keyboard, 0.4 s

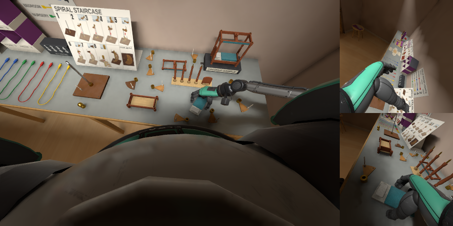R 169 580 287, -14 97 -21, -83 0 56, 72, tips 15 3 125, 23 90 125, 6 90 125, -10 40 66, -21 39 60. L -460 -83 289, -12 46 88, 92 -27 27, 96, tips 15 12 123, 21 -106 124, 4 -106 125, -13 -107 122, -28 -104 102. Base. Head -8 68. Camera 602, 0 93 37, 100 0 0

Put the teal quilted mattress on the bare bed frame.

R> r1 x9 thumb 0 4 0 index 0 -6 0 middle 0 -4 0
